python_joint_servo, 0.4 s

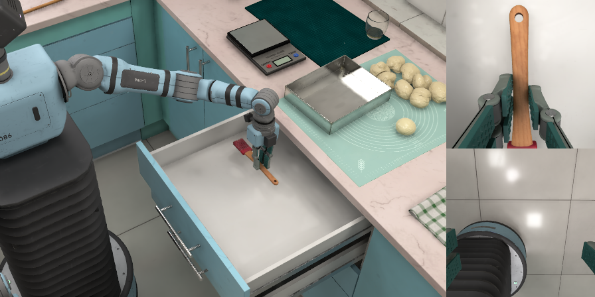R joints 34 0 81 0 -115 0, 454 -212 140, 0 0 -100, 0 -100 0, 120. L joints 29 63 55 57 -98 -30, 335 604 210, 6 -5 -100, 1 -100 5, 16. Torso joints 271. Camera 1342 -170 1614, -58 37 -73, 53 85 1
right.servo_j([0.590, 0.000, 1.421, 0.000, -2.011, 0.000])
right.gripper.move(0.120)
left.servo_j([0.499, 1.097, 0.962, 0.988, -1.708, -0.520])
left.gripper.move(0.016)
torso.move(0.271)

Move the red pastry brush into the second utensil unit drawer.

left.servo_j([0.393, 1.137, 1.264, 1.190, -1.809, -0.221])
left.gripper.move(0.000)
